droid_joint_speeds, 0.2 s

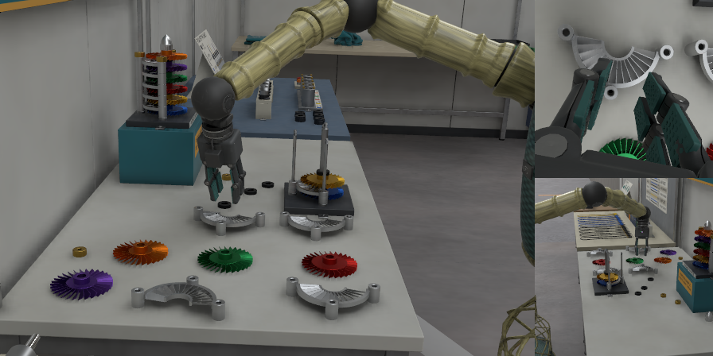R joints 112 15 56 81 -70 -87 -21, 818 -51 104, -9 -34 -94, -97 22 1, 38. Torso joints 566. Base. Camera 637 1351 579, 6 -95 -30, -100 -8 3

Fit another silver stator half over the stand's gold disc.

[-0.19, -0.23, -0.05, -0.17, -0.24, -0.03, -0.28, 0.66, -0.002, 0.000, 0.000, 0.00]
